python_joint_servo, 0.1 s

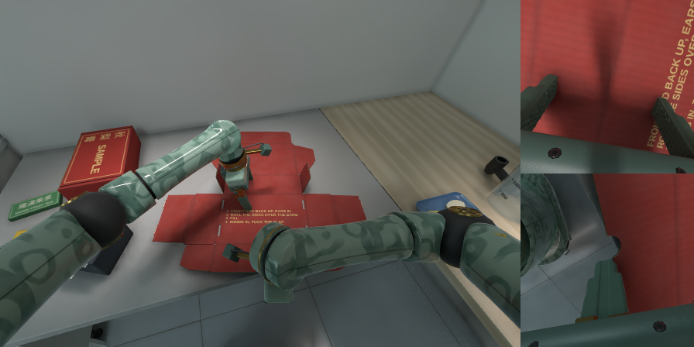R joints 62 19 -92 123 87 -122 53, 311 -32 26, 17 0 -99, 99 -1 17, 0. L joints 63 9 -61 62 91 -99 -17, 554 35 17, 0 -23 -97, -100 1 0, 100. Torso joints 333. Base. Head 0 48. Camera 145 0 547, 67 0 -74, 0 -100 0
right.servo_j([1.074, 0.340, -1.597, 2.140, 1.519, -2.133, 0.922])
right.gripper.move(0.000)
left.servo_j([1.104, 0.159, -1.067, 1.081, 1.584, -1.728, -0.301])
left.gripper.move(0.100)
torso.move(0.333)
base.move(0.000, 0.000, 0.000)
head.move(-0.001, 0.837)

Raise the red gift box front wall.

right.servo_j([1.131, 0.333, -1.576, 2.150, 1.591, -2.154, 0.943])
left.servo_j([1.095, 0.154, -1.069, 1.066, 1.575, -1.715, -0.315])
base.move(0.000, 0.000, 0.001)
